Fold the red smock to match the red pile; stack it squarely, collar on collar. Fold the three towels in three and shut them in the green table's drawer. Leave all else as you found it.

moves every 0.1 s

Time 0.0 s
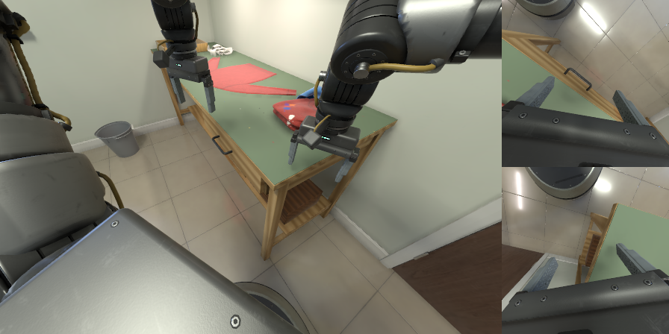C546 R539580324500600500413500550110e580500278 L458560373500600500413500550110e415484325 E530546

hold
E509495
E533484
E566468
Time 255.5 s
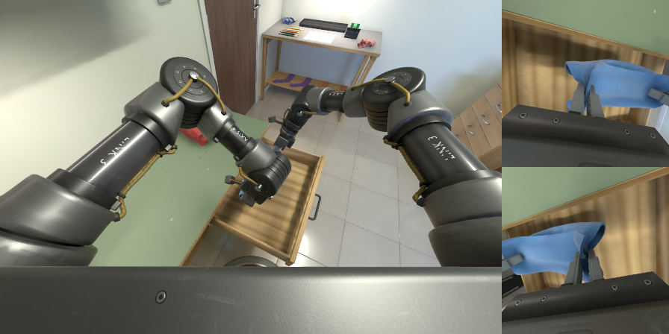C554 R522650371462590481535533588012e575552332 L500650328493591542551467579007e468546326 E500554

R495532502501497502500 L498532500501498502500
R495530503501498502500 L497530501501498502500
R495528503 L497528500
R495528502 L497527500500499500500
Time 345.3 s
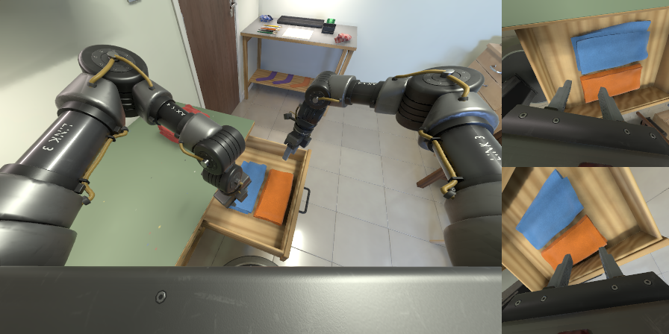C554 R539639364481598494570518569050e594550327 L488638317513598517567478571050e431543332 E500554

R500487485504519501500 L471484531500514497500
R500487485503519501500 L471484531500514497500e438490488
R499487485503518502500 L471485530499514497500e445490486
R499488486503518502500 L472486527499513497500
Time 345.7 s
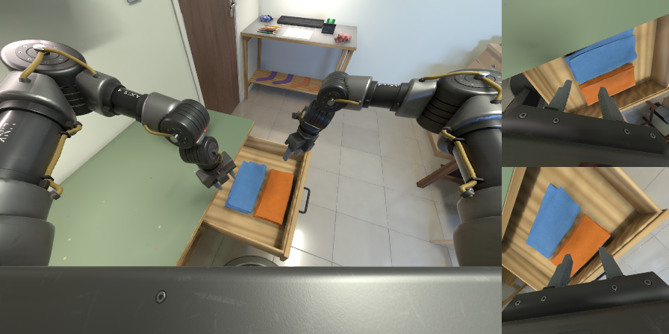C554 R539634358479598504585516550050e603549324 L476632329520597513579476557050e407540328 E500554

R501490487503518501500 L472487525500513497500
R502492489500518502500 L472490520501512498500
R502493491497517503500 L473493517502510499500
R503494492495516504500 L473496513503509499500
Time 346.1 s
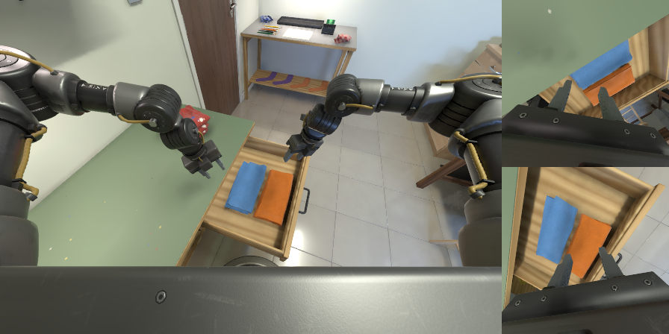C554 R540631354478597510594518529050e608550321 L466629337525596510586473544050e392539322 E500554

R504496493495516504500 L474497510503508499500
R505496494495516505500 L474498508503508499500
R505496494495516505500 L475498508503508499500
R505497494494515504500 L475498508503508500500
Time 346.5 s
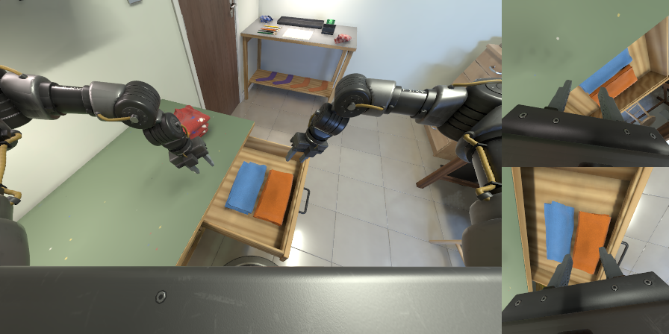C554 R541629351474596509597525506050e613551319 L456628341527596511590470533050e382540316 E500554

R504497494494515504500 L475497508503508500500
R504497494495516504500 L474498509503508500500
R504496494495516504500 L474498509504508499500e480497483
R504496494495516504500 L474498508503508499500e480498483
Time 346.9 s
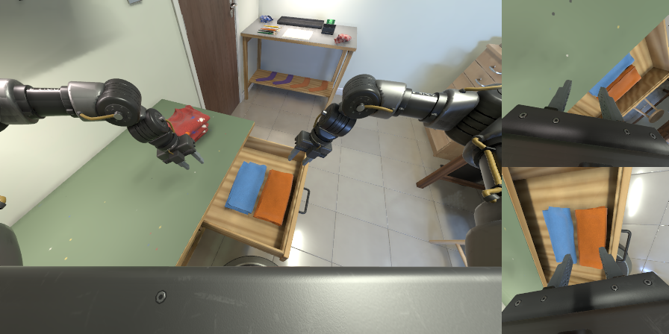C554 R543628349471595508594530484050e617552316 L446627344529595512593469521050e374540310 E500554

R504496494495516505500 L474497508503509499500e483498484
R505496495495516505500 L474497508503509499500
R505497494495516504500 L474498509503508500500
R504496494495516504500 L475498509503508500500
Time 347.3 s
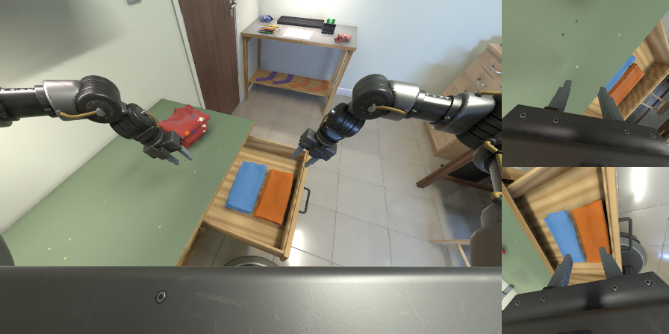C554 R545626347467594508586534462050e621553313 L435625348532594513594467509050e367539304 E500554

R504497494495516504500 L475498508503508500500
R504497494495516505500 L474498508503508499500
R504496495495515504500e509499493 L476498508503508499500
R503497496497510503500 L484499505
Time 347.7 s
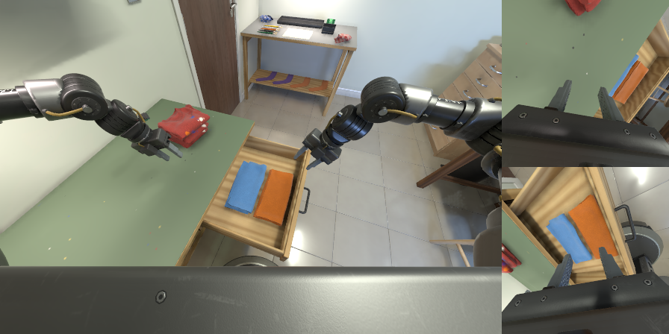C554 R546625344463592510573535442050e625554310 L426624351534593513594466497050e362539299 E500554

L493499502501502500500
hold
hold
hold
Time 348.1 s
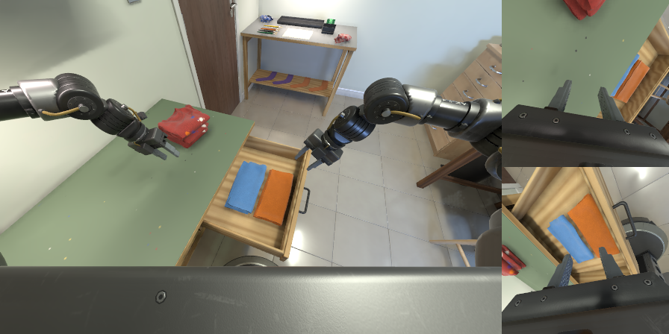C554 R547625344462592510571536439050e626554309 L424624352534593513594466495050e362539298 E500554

hold
hold
L501500500
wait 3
L500500500
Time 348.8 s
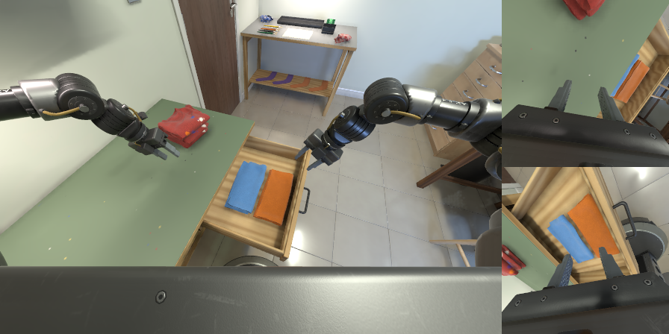C554 R547625344462592510571536439050e626554309 L424624352534593513594466495050e362539298 E500554

B500500504
B500500511
B500500520
R498500500 B500500529
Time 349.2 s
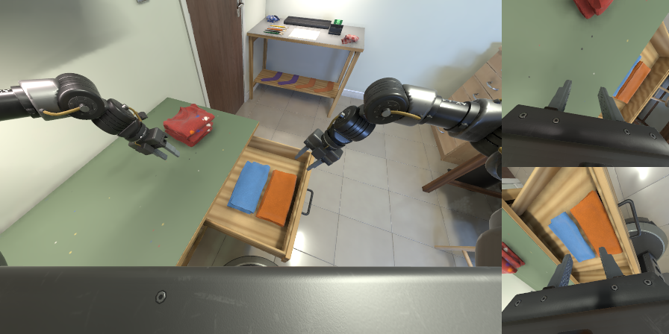C554 R547625344462592510571536439050e627554308 L424624352534593513594466495050e362539300 E500554

L498500499 B500500538
B500500545
B500500551
B500500558
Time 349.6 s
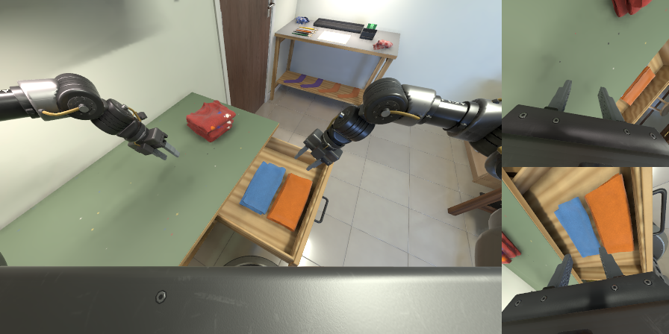C554 R546625344462592510571536439050e628554306 L424624352534593513594466496050e363539301 E500554

B500500565
R499499500 L499500499 B500500570
B500500574
R499499500 B500500578
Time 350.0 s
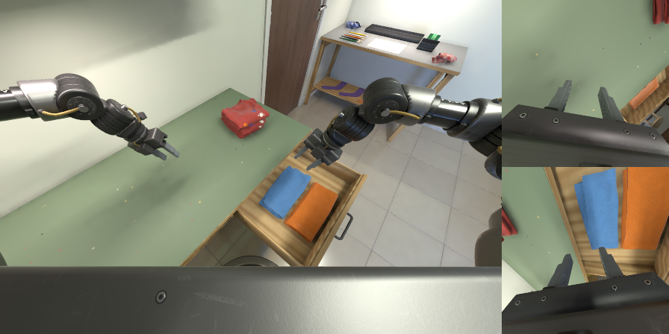C554 R546625344462592510571536439050e628554305 L424625351534593513594466496050e364539302 E500554

B500500580
R500500500 B500500583
B500500584
B500500586
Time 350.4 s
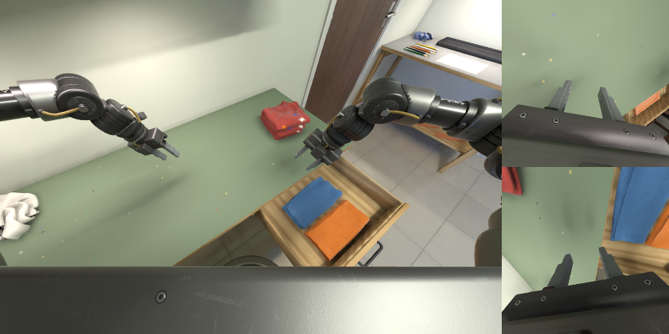C554 R546625344462592510571536439050e628554305 L424624351534593513594466496050e364539302 E500554

L499500500 B500500584
B500500582
B500500581
B500500578
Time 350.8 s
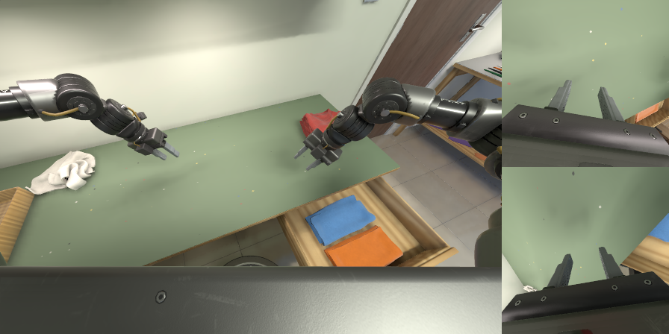C554 R546625344462592510571535439050e628554306 L424625351534593513594466496050e364539302 E500554

B500500573
B500500568
B500500563
B500500557
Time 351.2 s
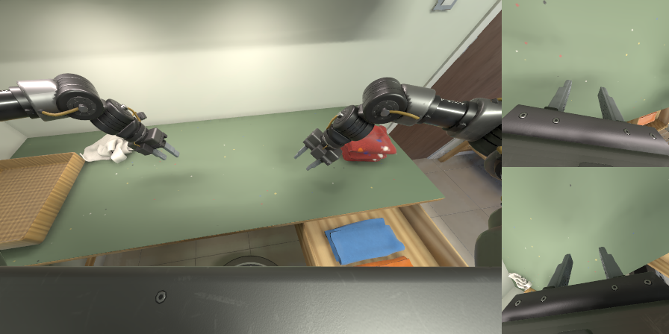C554 R546625344463592510571535439050e628554307 L424625351534593513594466496050e363539301 E500554

L501500500 B500500550
B500500543
R501500499 B500500535
L501499500 B500500526
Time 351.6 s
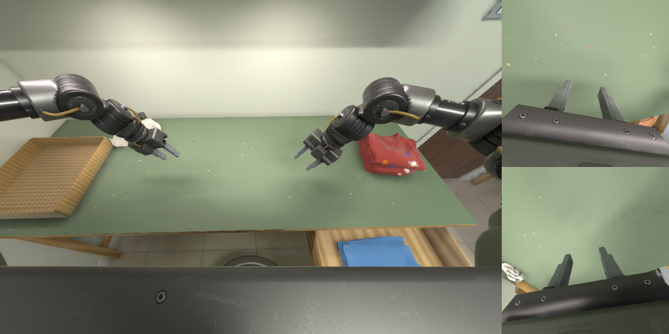C554 R546625344463592510571535439050e627554308 L424625352534593513594466495050e363540299 E500554

L502499500 B500500518
R502500500 B500500510
hold
L501500500
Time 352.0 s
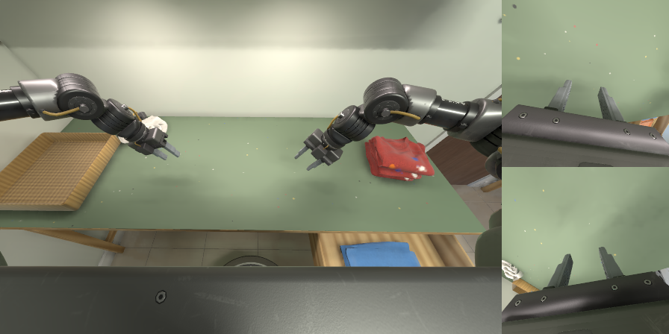C554 R547625344462592510571535439050e626554309 L424624352534593513594466495050e362539298 E500554

hold
hold
hold
L491501506501506503505
L483503512502512506500
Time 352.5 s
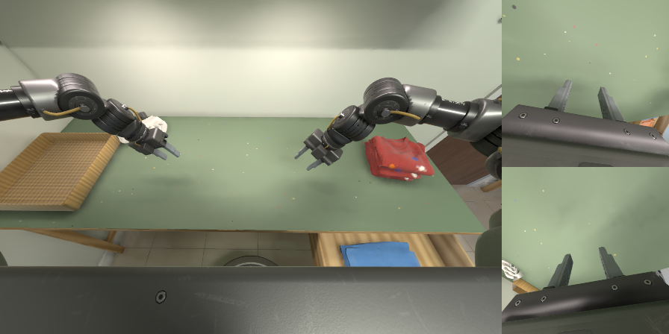C554 R547625344462592510571536439050e626554309 L423625352533593513594467493051e362539299 E500554

L478503516503516508500
L478504516504516508497
L477504516504516509500
L477504516503516509500
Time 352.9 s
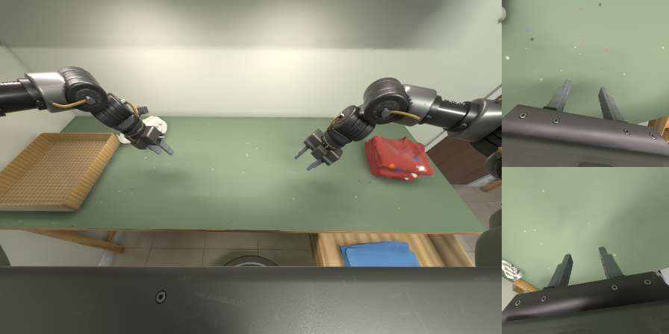C554 R547625344462592510571536439050e626554309 L415626358526596511593478472052e365537302 E500554

L478503516503516509500
L478503516503516508500
L477504516504516508500
L477504516504516509500
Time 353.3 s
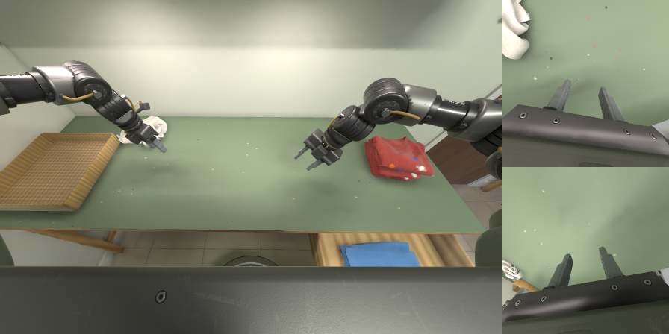C554 R547625344462592510571536439050e626554309 L406628365517598510587490451052e369536306 E500554

L477504516504516509500e508503508
L478503516503516509500
L478504516503516508500
L478504516503516508500
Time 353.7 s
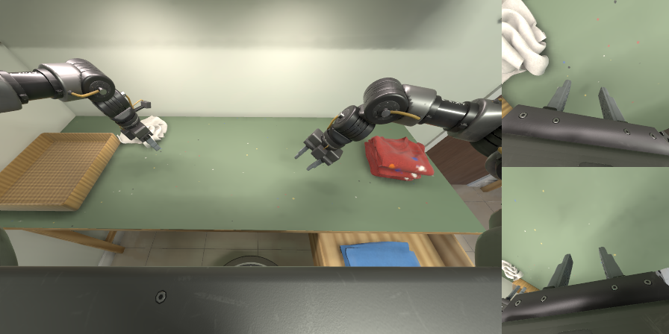C554 R547625344462592510571536439050e626554309 L397629371508599511574501433052e373536309 E500554

L477504516504516509500e506505506
L478503515504516509500e505506505
L477504515504516509500e504509505
L477503516503516508500e505507505
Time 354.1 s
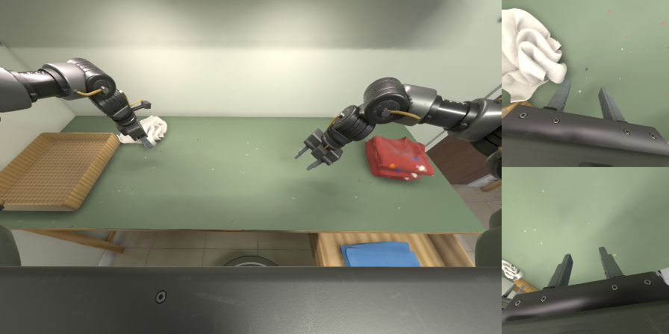C554 R547624344462592510571536439050e626554309 L388630377500599515557513419052e375538311 E500554

L477504516503516508500e505506505
L479503515503515508500e504505504
L486502510503510506500e503502503
L494501504
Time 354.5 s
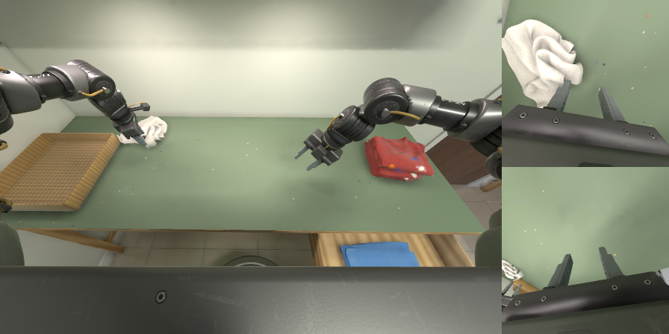C554 R547625344462592510571536439050e626554309 L381632383494598519539520410052e377540313 E500554

hold
hold
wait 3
L499500500
hold
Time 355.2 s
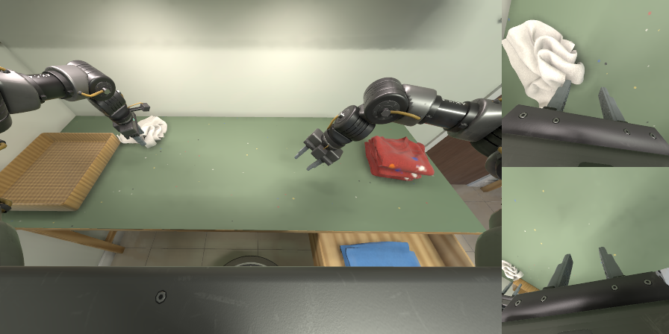C554 R547625344462592510571536439050e626554309 L380632383493598520539521410052e377540313 E500554

hold
hold
L499508502498500499496
L499515505497501499500
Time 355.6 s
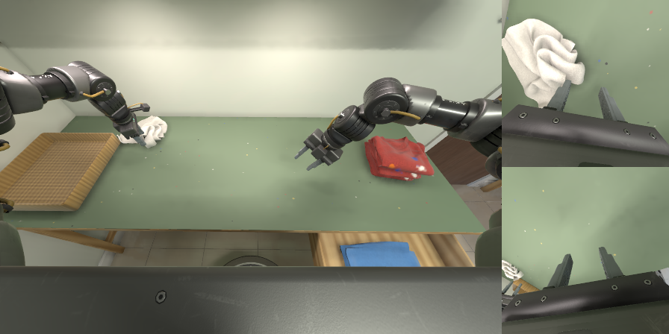C554 R547625344462592510571536439050e626554309 L380634384494598518539519410052e377541313 E500554

L499521507496502499500e516522513
L499520507496502499500e517522513
L498521506496502499500e520522513
L498520506496502499500e523521515
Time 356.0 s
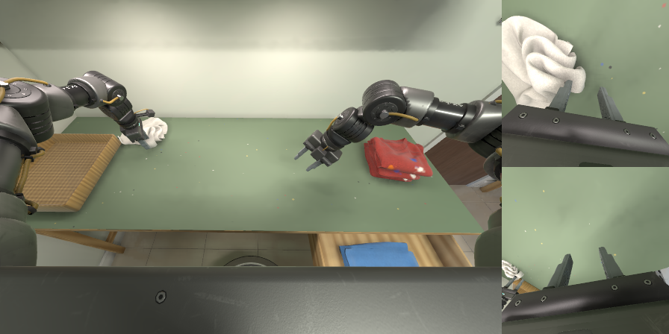C554 R547626344462592510571535439050e626555309 L379644386496599513536514408048e384550318 E500554

L498520505497501500500
L499517504498500500500
L499515503499500500500
L499515502
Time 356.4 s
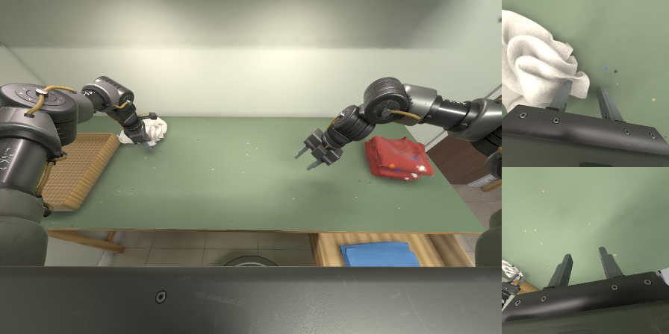C554 R547625344462592510571536439050e626554309 L379648388496599510536511407048e391556322 E500554

L500510501
L500506500499500500500
hold
hold
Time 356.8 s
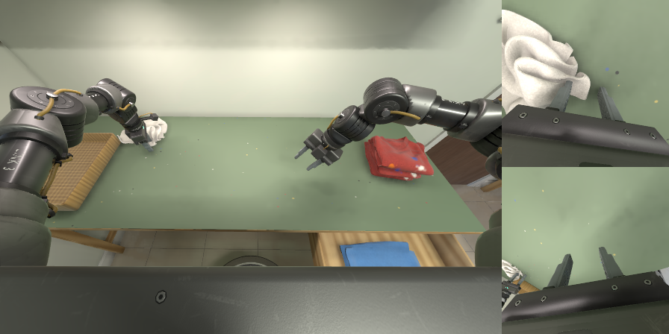C554 R546625344462592510571536439050e626554310 L378649388496599511536511407048e393558324 E500554

hold
L499506501501500500494
L498505502503500501488
L498504503505500502500
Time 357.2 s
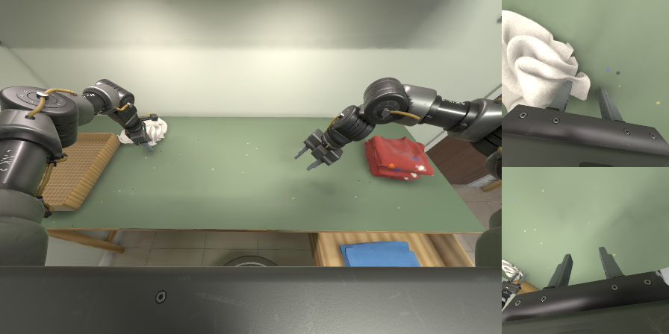C554 R546625344462592510571536439050e626554310 L378649389495599514536515408041e390557322 E500554

L498503504505500502482
L499503503503500502500
L499502502502500501494
L498502503502500501500
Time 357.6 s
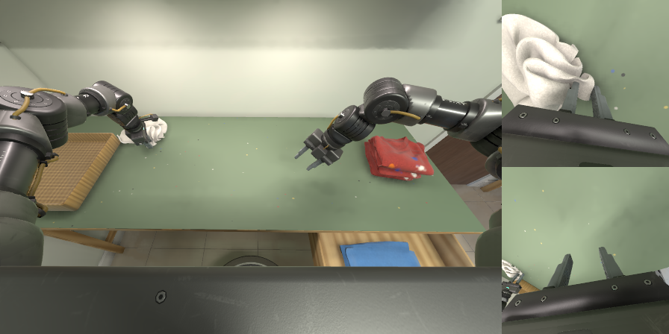C554 R546625344462592510571536439050e626554309 L378649390492598519535521409024e387556320 E500554

L498503503501500500493
R499500501 L498502503501500500500
L499503504501500501494
L499503504502500501500
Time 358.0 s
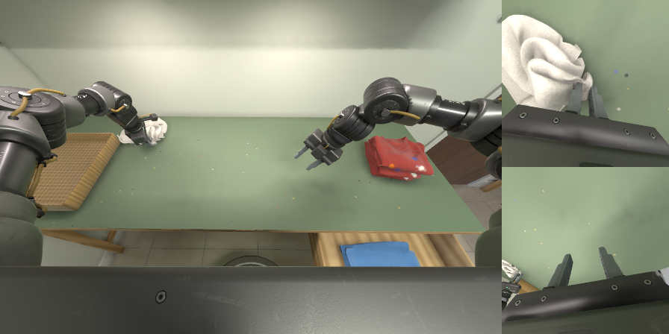C554 R546624344462592510571536439050e626554309 L377649391492597521535523409013e386556320 E500554

L499503504502500501493
L499502504501500500493
L500503503
hold
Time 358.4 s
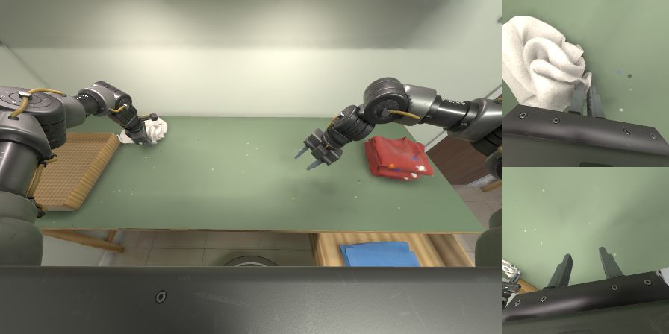C554 R546624344462592510571536439050e626554309 L377649392491597523535524410008e386556320 E500554

hold
hold
R500498500499501501495 L504497500500501499500
R500497501499502502500 L508492498
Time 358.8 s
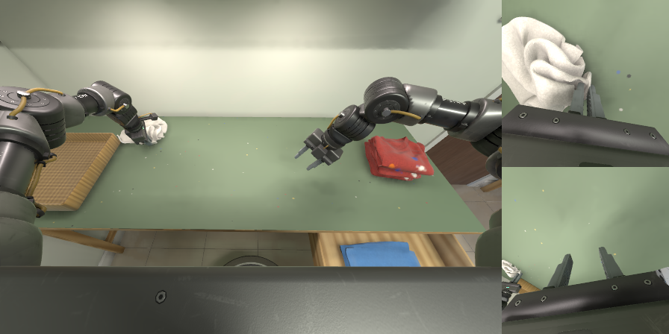C554 R547624344462592510570536439048e626554309 L377648392492597523535524409007e386555320 E500554

R500495501499502503500 L511487497501502498500
R500495500499502503500 L512486496501502498500
R500495499498503503500 L511483496501502497500
R499495500498503503500 L513483494500502497500
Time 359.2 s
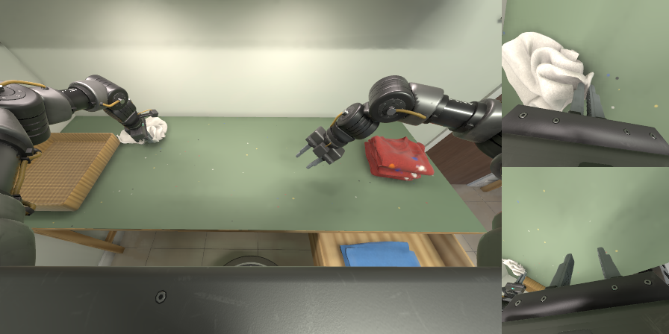C554 R546622344459591509567537435045e628554308 L382642391495597524533524409007e382551317 E500554

R499495501498502503500 L515483492500502496500
R499495501499502503500 L519481491500503495500
R500495500499502503500 L523480490500504494500
R500495499499503503500 L525479489500504494500
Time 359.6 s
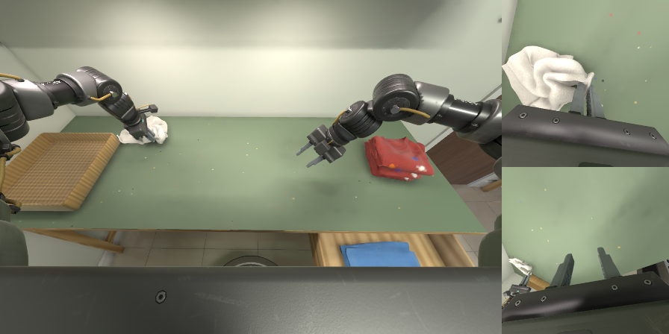C554 R546620344455589509563539433045e629554306 L390635387502597524531522407007e378545314 E500554

R501495500498503503500 L526479488500504494500
R500495500498502503500 L526479489500504494500
R500495500499502503500 L527479488500505494500
R500495500499502503500 L526478487500504494500
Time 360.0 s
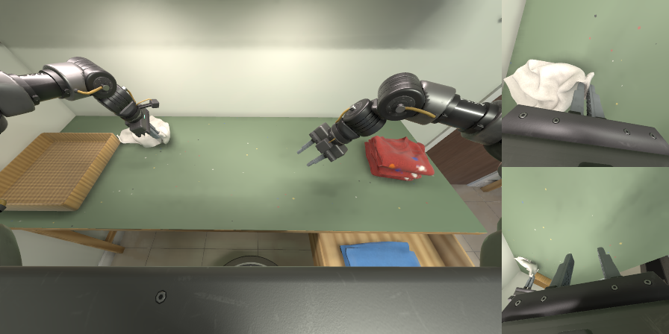C554 R546618344452587509560540430045e630554305 L400627382511596524527521406007e374541310 E500554

R500495500499503503500 L526477485500504493500
R501494500498503503500 L526475484499504493500
R500495499498503503500 L526476483499504494500
R500495500 L527474483500504494500
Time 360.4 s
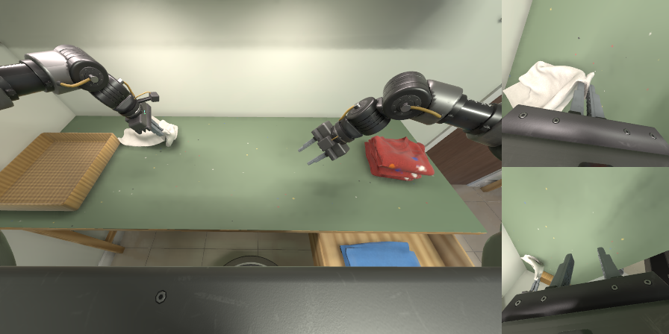C554 R546616344449586509555540427045e632554303 L410617376520595523524518405007e370537307 E500554

R500496500499502503500 L527475482500504493500
R500494500499502503500 L527474481499504493500
R500495500498503503500 L525475481499504494500
R500494501498503503500 L527473482500504494500
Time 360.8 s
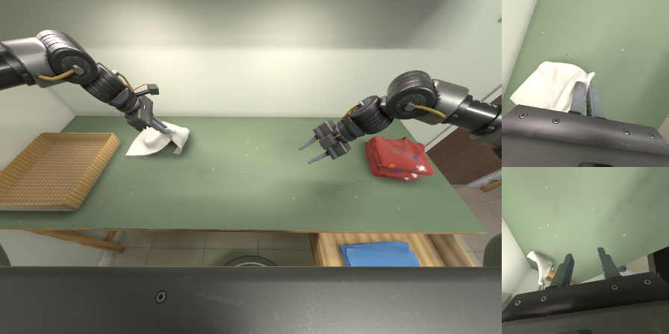C554 R546614345446584509551541425045e633554302 L420607369529593522521516404007e367533303 E500554

R500495500499503503500 L526474482499504493500
R500495500499502503500 L526474482499504493500
R500495500499502503500 L526474482499504494500
R500495500498502503500 L526474483500504494500e498488494
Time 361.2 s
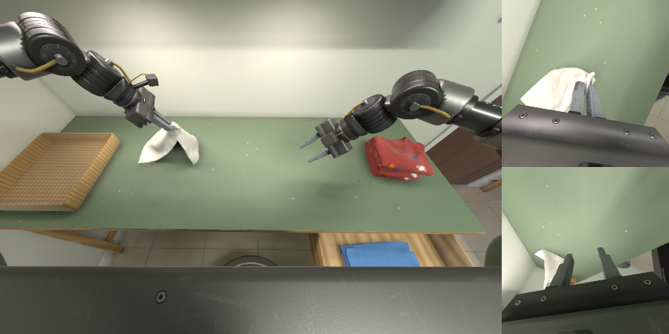C554 R546612345443582509547542422045e634554301 L430597362538590520517514402007e366531300 E500554

R500495500498503503500 L526473485501503494500e499489495
R500495500499503503500 L525473486501503495500
R500494500499502503500 L524473488501502496500
R500495500499502503500 L524472489501502497500
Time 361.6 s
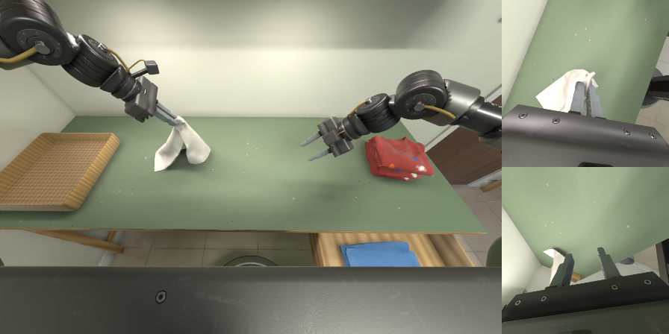C554 R546610345440580509543542420045e636555299 L440587357544588520515515402007e365526299 E500554

R500495500498502503500 L524472489501502497500
R500495500498503503500 L524471489502502497500
R500495500498503503500 L523472489502502497500
R499495500499502503500 L523472489502502496500
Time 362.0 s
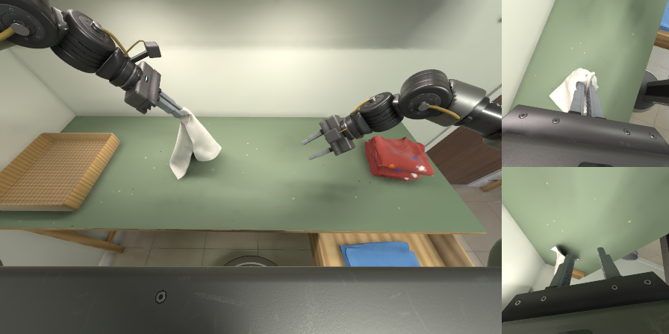C554 R546609345437577510538541417045e637555298 L449576353547586521513517402007e367522299 E500554

R499495500499502503500 L524472489501502496500
R500495500499502503500 L524472489501502496500
R500495500498503502500 L523473490502502497500e508484500
R500495500498503502500 L522474491502502497500
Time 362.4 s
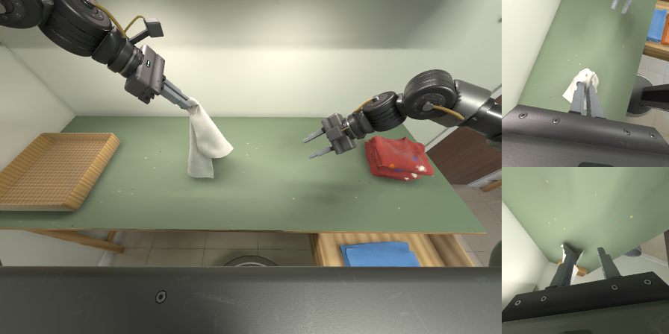C554 R546607345435575510534541415045e638555297 L458566349552583522512518402007e370517299 E500554

R500494500499502503500 L520475492
R500495500499502503500 L518478494501501498500
R500495500499502503500 L517479495501502498500
R500495500498503503500 L517480496501502498500
